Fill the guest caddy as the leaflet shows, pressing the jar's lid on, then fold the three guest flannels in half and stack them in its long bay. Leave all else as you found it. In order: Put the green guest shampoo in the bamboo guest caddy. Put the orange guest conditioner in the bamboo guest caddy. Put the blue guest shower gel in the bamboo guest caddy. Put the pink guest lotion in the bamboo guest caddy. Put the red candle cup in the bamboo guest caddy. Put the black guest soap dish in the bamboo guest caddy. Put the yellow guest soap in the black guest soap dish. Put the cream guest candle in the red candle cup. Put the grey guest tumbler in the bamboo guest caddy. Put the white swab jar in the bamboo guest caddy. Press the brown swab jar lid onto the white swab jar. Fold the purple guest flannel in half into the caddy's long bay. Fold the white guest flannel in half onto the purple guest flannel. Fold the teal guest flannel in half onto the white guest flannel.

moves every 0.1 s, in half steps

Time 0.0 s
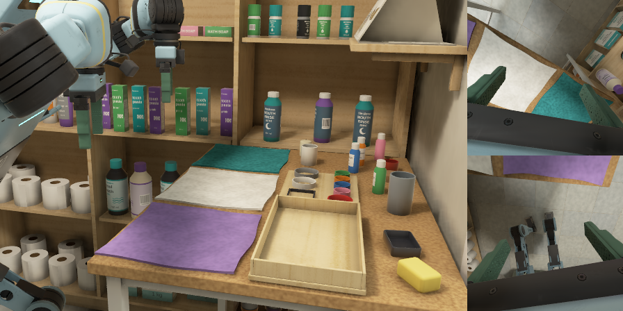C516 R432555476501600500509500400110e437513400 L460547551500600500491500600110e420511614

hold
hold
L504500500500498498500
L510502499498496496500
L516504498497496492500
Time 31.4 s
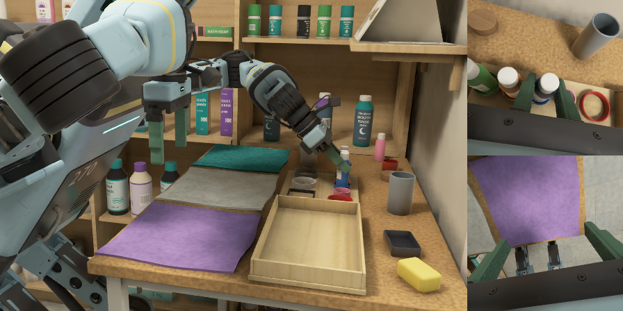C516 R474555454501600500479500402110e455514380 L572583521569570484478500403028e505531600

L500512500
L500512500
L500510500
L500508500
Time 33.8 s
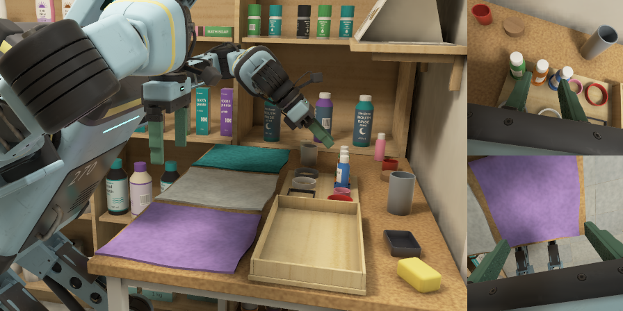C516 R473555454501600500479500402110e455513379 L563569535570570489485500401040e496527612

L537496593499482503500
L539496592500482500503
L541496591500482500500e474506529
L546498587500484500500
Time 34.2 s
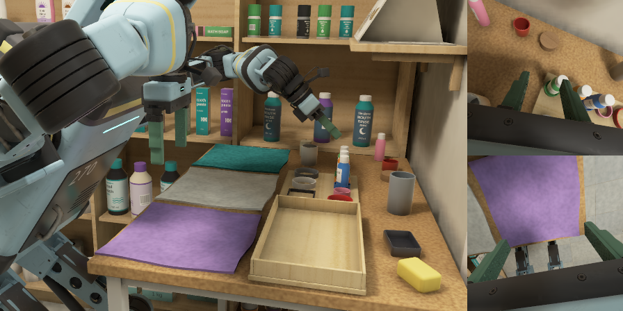C516 R474555454501600500479500402110e455514379 L572569555570571499498500400046e490529619

L553502584500488500500
L558508579500490500500
L560512576500492500500
L563514572502494499503e502504499
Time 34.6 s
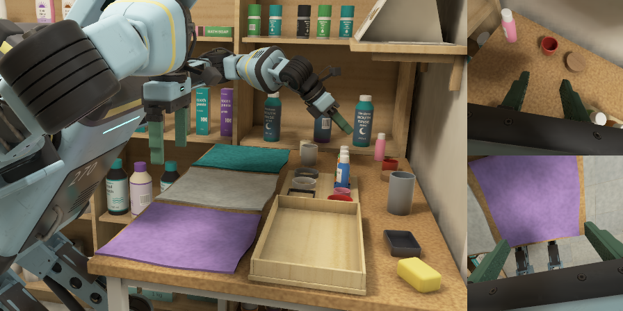C516 R474555454501600500479500402110e455514379 L583570572570572504506500400046e488532622

L565514572501494497500
L564514570499494498500
L563520568500492500500
L567524562500492500500
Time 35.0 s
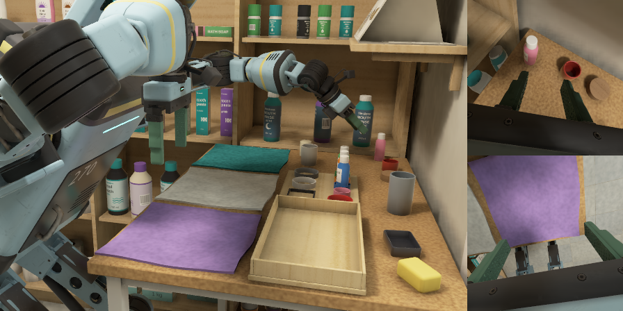C516 R474555454501600500479500402110e455513380 L597574588570571508511500401049e491534620

L570538548
L570550534
L561552519
L547544507
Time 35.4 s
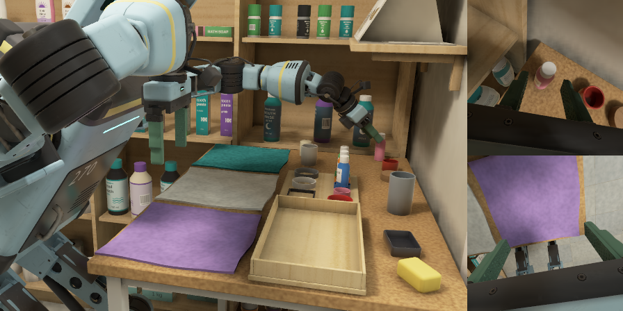C516 R474555454501600500479500402110e455513380 L611583596569572509513500401049e499538611

L531532501
L520520500
L511510500
hold
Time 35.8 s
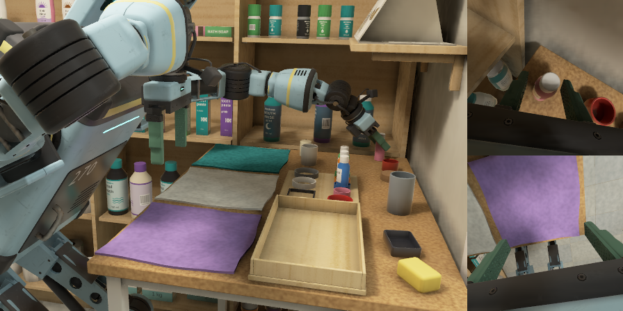C516 R474555454501600500479500402110e455513380 L616588596569571509513500401049e503541606

hold
hold
L500500500500498500495
hold
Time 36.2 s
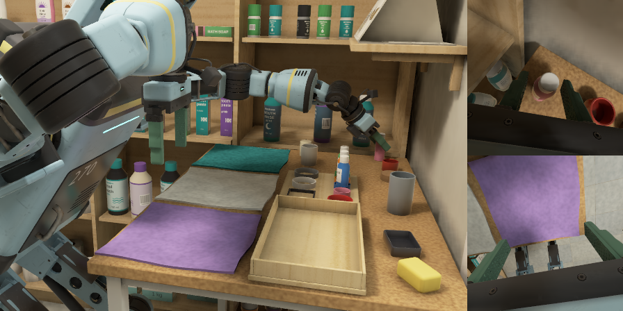C516 R474555454501600500479500402110e455513380 L616588596569571509513500401045e503541606

L500500500500500500495
hold
L500500500500500500495
hold
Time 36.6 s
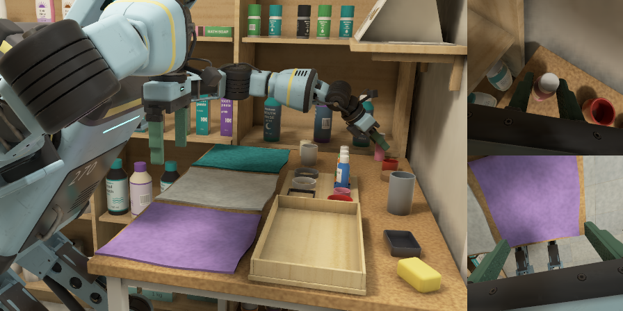C516 R474555454501600500479500402110e455513379 L616588596569571509513500401035e503541606

L500500500500500500495
hold
L500500500500500500495
hold
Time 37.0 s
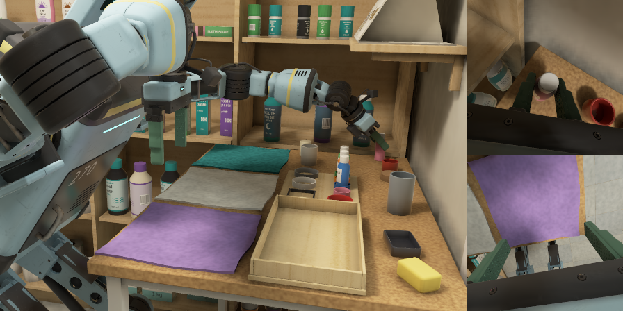C516 R474555454501600500479500402110e455513379 L616588596569571509513500401028e503541606

hold
hold
L490486498500500500495e493486510
L479470496e481474522
L461448491
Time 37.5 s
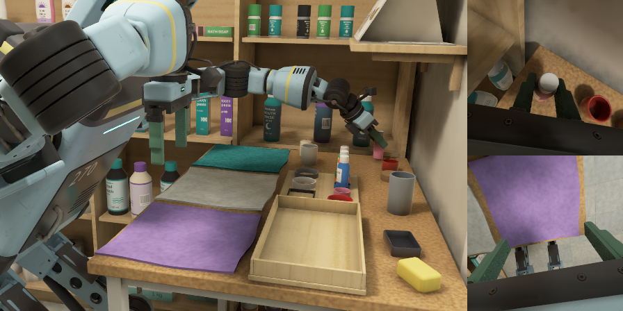C516 R474555454501600500479500402110e455513379 L614585596570571509513500401028e501539608

L447438480500502500500
L435446463500504500500
L430454446500508500500
L427464436500510500500
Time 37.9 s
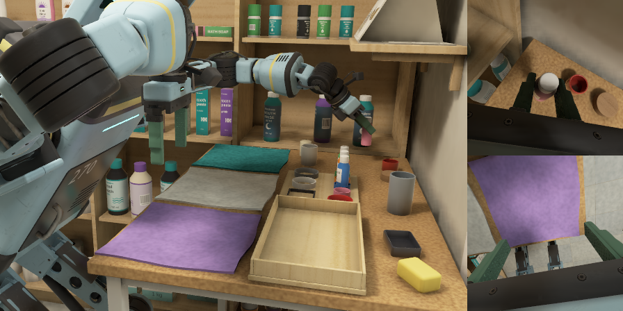C516 R474555454501600500479500402110e455513379 L601574588570571507510500401028e493533617

L426468432500510500500
L425472431500508500500
L426472428500508500500e483486512
L431474424501510502500e489480505
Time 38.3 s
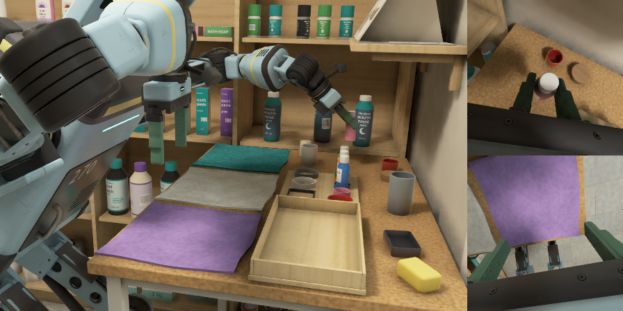C516 R474555454501600500479500402110e455513379 L586567574571570503504500400028e488531622

L437476419501510502500e503482492
L450482408498510501500e515482480
L463492403498512501500e524478470
L470496399501512502500
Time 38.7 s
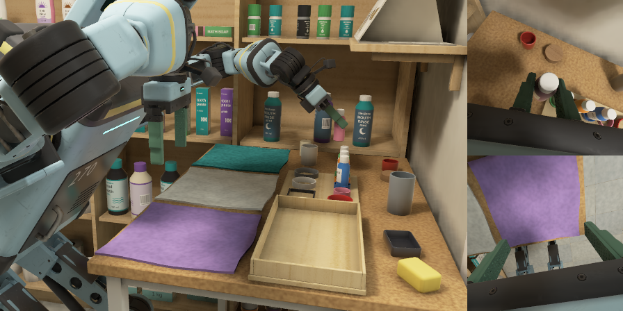C516 R473555454501600500479500402110e455514380 L575563555571570497496500400028e490527619

L471496397501512502500
L473498396500512500500
L474496398500512500500
L476498397500512500500e534476439
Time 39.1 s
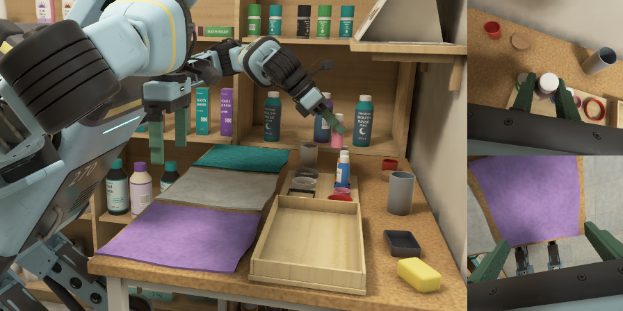C516 R474555454501600500479500402110e455514380 L569562533570570491488500401028e498524607

L479504400500512500500
L493524407500512500500
L509548422500512500500
L512560449
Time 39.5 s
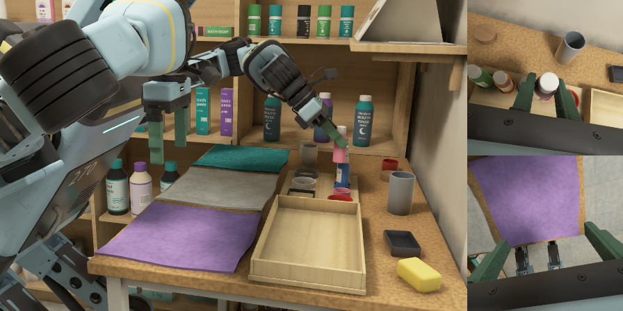C516 R473555454501600500479500402110e455513380 L568567513569571486479500402028e506523594

L509558476e515524480
L504546494498502501500e506516495
L499530498
L500514500
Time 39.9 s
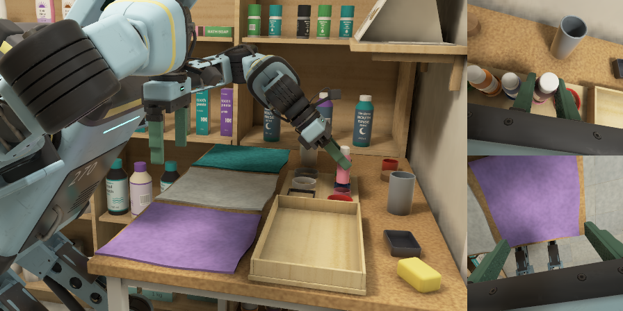C516 R474555454501600500479500402110e455513380 L569577510569571484477500403028e508527591

hold
hold
hold
L500502500
L500506500502498499500
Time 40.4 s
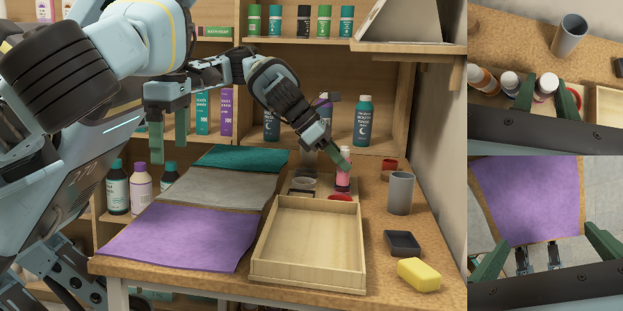C516 R474555454501600500479500402110e455514380 L569578509569571484477500403028e508527591

L501512502
L500512500
L500512500
L500510500
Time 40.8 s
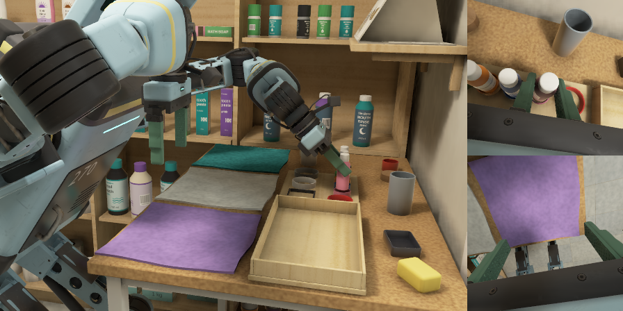C516 R474555454501600500479500402110e455514379 L569581510569571485478501402028e509529590

L500510500
L500512500
L500512500
L500512500
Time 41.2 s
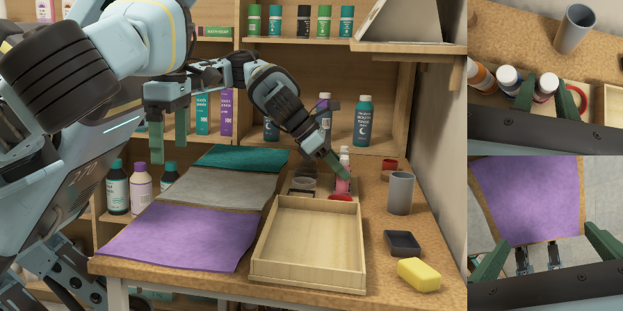C516 R474555454501600500479500402110e455514379 L569584510569571485478500402028e509530590

L500510500
L500510500
L500510500
L500512500
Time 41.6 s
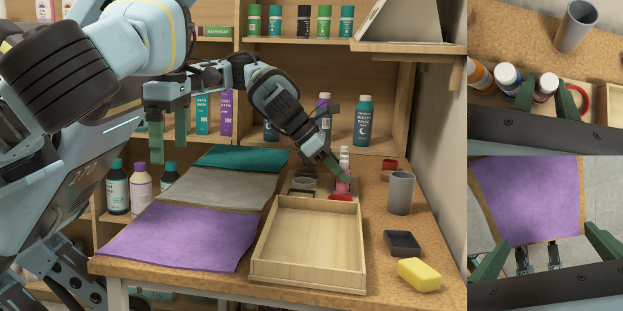C516 R473555454501600500479500402110e455514380 L569585509570570485478501402028e509531590

L500500500
hold
hold
hold
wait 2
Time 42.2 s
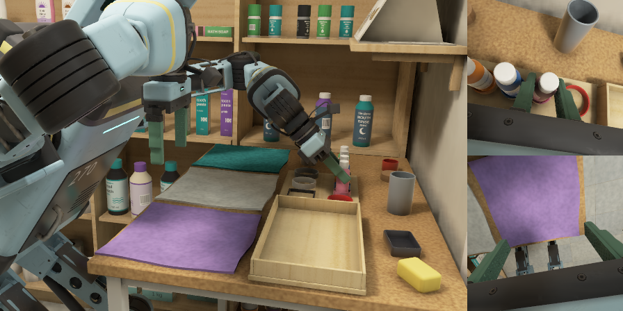C516 R474555454501600500479500402110e455514380 L569585509569571485478501402028e509531590

L501500502500500500510
L501500502500500500506
hold
hold
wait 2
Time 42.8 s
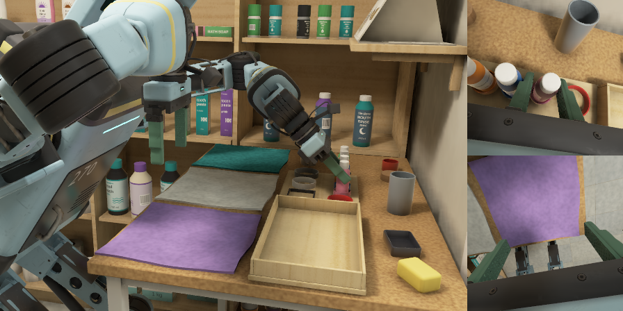C516 R474555454501600500479500402110e455514380 L569585510569571485478500402034e509531590

L489488500
L476474504
L463454510
L455444518500498500504
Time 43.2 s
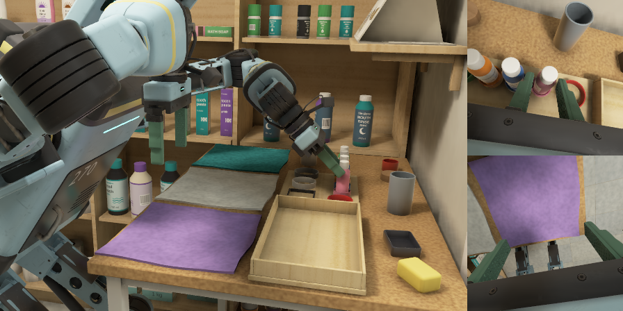C516 R474555454501600500479500402110e455514379 L564580511569571485478500402034e508529593

L464444538501496502500e475470537
L481450561499492503506e467474550
L507468580500490504500e466492557
L529486588501488506505e469504553
